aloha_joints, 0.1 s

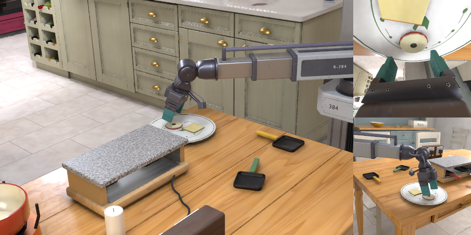R joints 44 118 103 -9 -71 26, 520 -492 816, 13 -33 -94, 93 36 0, 78. Torso joints 517. Base. Camera 1756 731 1568, -66 -64 -41, -68 73 -4
[0.770, 0.118, 0.103, -0.153, -1.243, 0.459, 0.83, 0.517, 0.000, 0.000, 0.000]

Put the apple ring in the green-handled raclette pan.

[0.763, 0.120, 0.105, -0.152, -1.243, 0.457, 0.83, 0.517, 0.000, 0.000, 0.000]
